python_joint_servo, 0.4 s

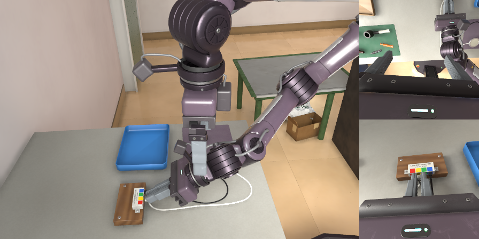R joints 44 -1 -72 65 21 -51 -131, 667 116 38, 86 13 -50, 14 -99 -1, 7. L joints 140 28 -133 88 -78 43 138, 525 220 297, 0 0 -100, 0 -100 0, 110. Torso joints 691. Camera 486 645 643, 15 -81 -57, -99 -14 -6
right.servo_j([0.766, -0.009, -1.259, 1.134, 0.369, -0.897, -2.282])
right.gripper.move(0.007)
left.servo_j([2.449, 0.494, -2.320, 1.541, -1.366, 0.749, 2.402])
left.gripper.move(0.110)
torso.move(0.691)

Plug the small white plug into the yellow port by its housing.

right.servo_j([0.769, -0.013, -1.255, 1.124, 0.363, -0.891, -2.280])
right.gripper.move(0.000)
